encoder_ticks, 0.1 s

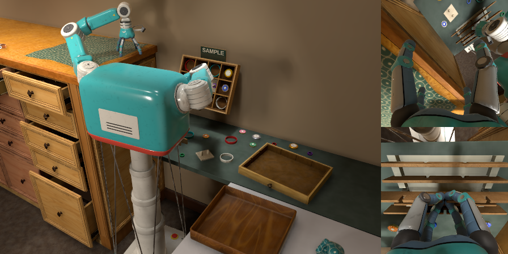R joints 90 0 -102 89 85 -62 71, 276 87 60, 0 0 -100, 79 61 -1, 5, tips 0 -8 122, 9 0 122, 0 10 122, -10 0 123. L joints 98 75 -60 106 -63 109 -31, 386 290 461, 0 0 -100, 0 -100 0, 126, tips 0 73 123, 73 0 123, 0 -73 123, -73 0 123. Torso joints 536. Base. Camera -1083 -797 1021, 78 38 -50, 43 -90 -2
3078,2043,890,3062,3015,1343,2856,5,0,-8,122,9,0,122,0,10,122,-10,0,123,3163,2906,1368,3255,1330,3291,1693,126,0,73,123,73,0,123,0,-73,123,-73,0,123,536,0,0,2048

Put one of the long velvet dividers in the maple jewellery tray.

3102,2115,907,3155,3018,1331,2875,0,0,14,106,-21,0,97,0,-21,97,22,0,96,3163,2905,1367,3255,1330,3291,1694,126,0,73,123,73,0,123,0,-73,123,-73,0,123,536,0,0,2048
